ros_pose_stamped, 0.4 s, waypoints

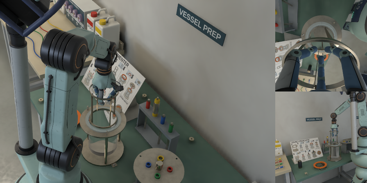R 270 204 1109, 1 0 -100, -97 25 -1, 25, tips 0 -21 147, 17 10 146, -18 10 146. Base. Camera -243 -689 2036, 47 61 -65, 83 -55 8
pose: {position: {x: 0.2700, y: 0.2045, z: 1.1086}, orientation: {x: -0.613, y: 0.790, z: -0.002, w: 0.006}}
gripper: {position: 0.0246}
thumb: {thumb_x: 0.0000, thumb_y: -0.0206, thumb_z: 0.1465}
index: {index_x: 0.0170, index_y: 0.0101, index_z: 0.1460}
middle: {middle_x: -0.0178, middle_y: 0.0104, middle_z: 0.1465}
base: {forward: 0.0000, left: 0.0000, turn_left: 0.000}

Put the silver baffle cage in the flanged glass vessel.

pose: {position: {x: 0.2700, y: 0.2045, z: 1.0946}, orientation: {x: -0.613, y: 0.790, z: -0.003, w: 0.008}}
gripper: {position: 0.0338}
thumb: {thumb_x: 0.0000, thumb_y: -0.0226, thumb_z: 0.1469}
index: {index_x: 0.0215, index_y: 0.0132, index_z: 0.1475}
middle: {middle_x: -0.0225, middle_y: 0.0133, middle_z: 0.1474}
